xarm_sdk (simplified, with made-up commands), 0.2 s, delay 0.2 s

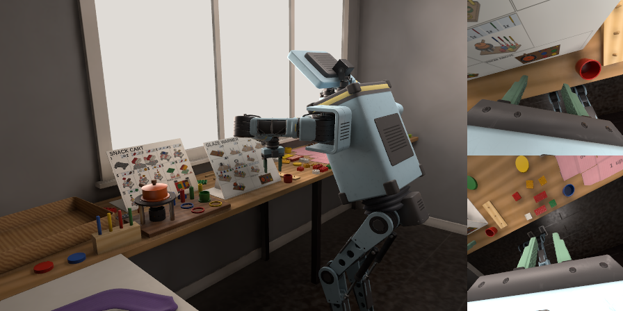R 377 -350 321, 0 0 -100, -26 -97 0, 31. L 450 84 92, 2 -2 -100, -51 -86 0, 68. Base. Camera -681 1475 584, 70 -68 -22, -70 -71 -4
right.set_servo_cartesian([377.5, -350.1, 320.6, -179.9, -0.1, -15.1])
right.set_gripper_position(240)
left.set_servo_cartesian([449.9, 84.5, 91.7, 179.8, -1.5, -30.5])
left.set_gripper_position(522)
base.move(0.0, 0.0, 0.0)

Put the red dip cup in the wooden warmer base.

right.set_servo_cartesian([377.4, -350.0, 320.2, -179.9, 0.0, -15.1])
left.set_servo_cartesian([433.2, -3.7, 88.1, 179.4, 0.1, -40.6])
base.move(0.1, 0.2, 0.0)
